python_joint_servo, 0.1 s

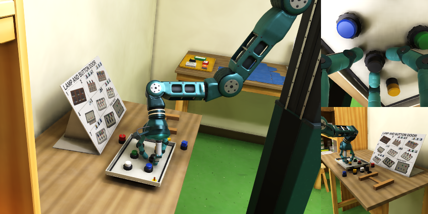R joints 11 22 66 39 -93 81, 496 -12 46, 1 0 -100, -5 -100 0, 39, tips 0 -28 153, 24 14 152, -23 14 152. Torso joints 843. Base. Camera 826 911 696, -31 -85 -42, -95 30 9
arm.servo_j([0.197, 0.377, 1.149, 0.688, -1.624, 1.421])
arm.gripper.move(0.039)
arm.move_thumb(0.000, -0.028, 0.153)
arm.move_index(0.024, 0.014, 0.152)
arm.move_middle(-0.023, 0.014, 0.152)
torso.move(0.843)
base.move(0.000, 0.000, 0.000)

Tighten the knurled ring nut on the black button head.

arm.servo_j([0.168, 0.509, 0.927, 0.578, -1.827, 1.008])
arm.move_index(0.023, 0.014, 0.152)
arm.move_middle(-0.024, 0.013, 0.152)
